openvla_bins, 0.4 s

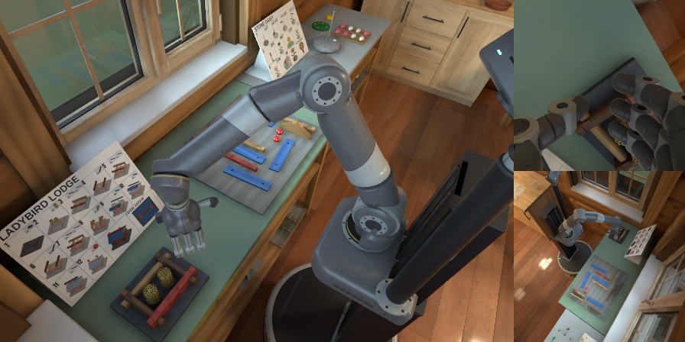R -202 202 977, 0 68 73, 32 69 -65, 23, tips 0 -24 176, 30 22 178, 0 22 178, -30 23 178. Base. Camera 1025, 4 -66 -75

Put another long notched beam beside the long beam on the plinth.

144 86 166 129 198 206 39 128 128 128 128 128 128 128 128 128 128 128 128 128 128 128
